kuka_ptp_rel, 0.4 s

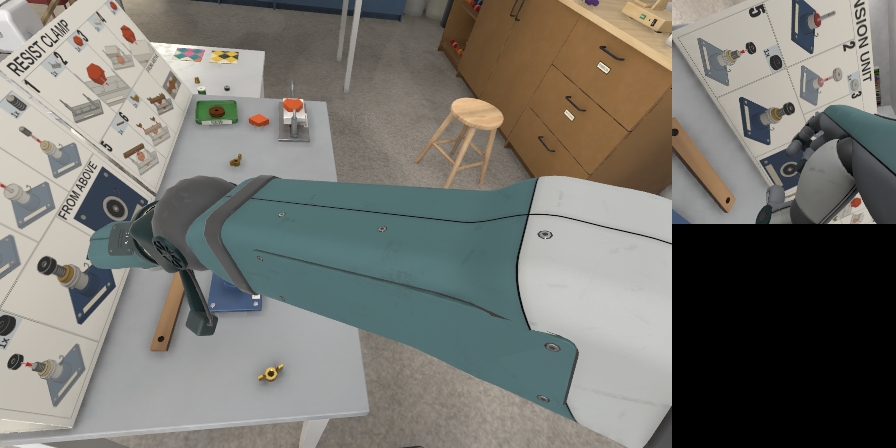R joints -84 27 89 17 -42, 138 666 142, 43 24 -87, -44 90 3, 23, tips 16 21 106, 16 74 108, 6 43 74. Torso joints 480. Base. Camera -12 374 539, 63 19 -75, 41 -90 11

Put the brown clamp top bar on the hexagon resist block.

PTP_REL {A1 -0.20, A2 -0.07, A3 -0.07, A4 0.13, A5 0.09}
GRIP(23.1)
SET_base({forward -14.2, left 0.1, turn_left -0.54})
